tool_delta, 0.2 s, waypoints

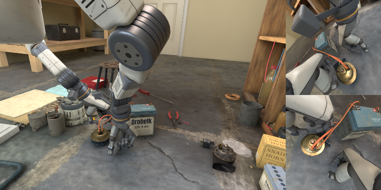R -85 414 490, -31 87 -37, 49 48 73, 10, tips 15 29 125, 15 64 125, 6 44 74, -10 40 66, -21 39 59. L -155 376 604, 0 100 1, -96 0 -29, 8, tips 18 -31 106, 18 -63 108, 6 -44 74, -10 -40 66, -22 -39 59. Camera 441, 1 37 93, 100 -4 0

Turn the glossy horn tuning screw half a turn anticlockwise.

R500500500500500500499t500500500i500500500m500500500l499500499 L506499508505501496499t500500500i500501500m500500500r500500499l501500500
